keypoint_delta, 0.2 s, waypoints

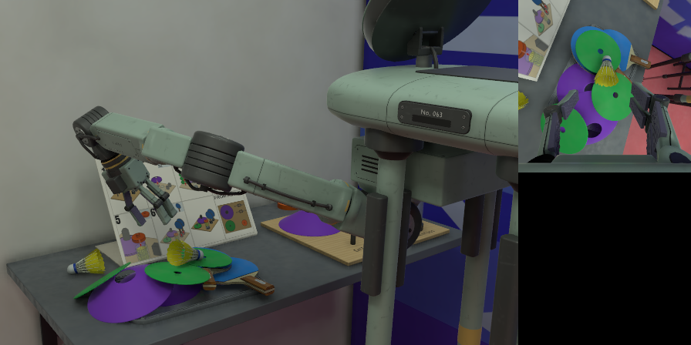R -240 462 1332, 45 88 13, 77 -32 -55, 84. Base. Camera 643, 0 26 97, 100 0 0

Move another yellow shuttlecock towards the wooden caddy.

R508517500501499501500499499 B500500500
